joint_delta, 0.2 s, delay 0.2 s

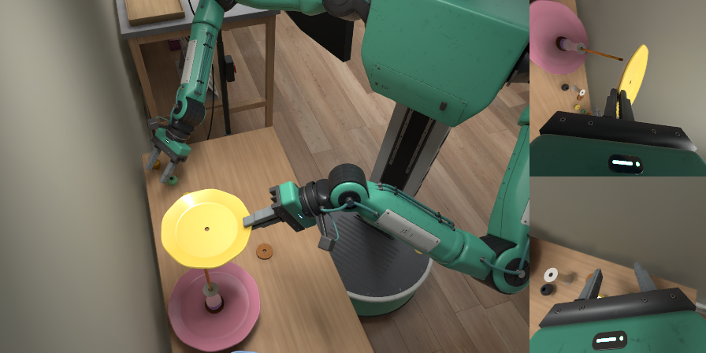R joints 32 77 -67 102 17 -31 -106, 572 -530 118, 71 -9 -70, -12 -99 1, 60. L joints 49 14 -55 105 30 -59 -67, 639 -108 350, 60 -64 -48, 33 -35 88, 5. Torso joints 745. Base. Camera 956 170 1051, -48 -37 -79, -62 79 1

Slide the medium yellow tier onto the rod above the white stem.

L509521505453541551460495 B500500500
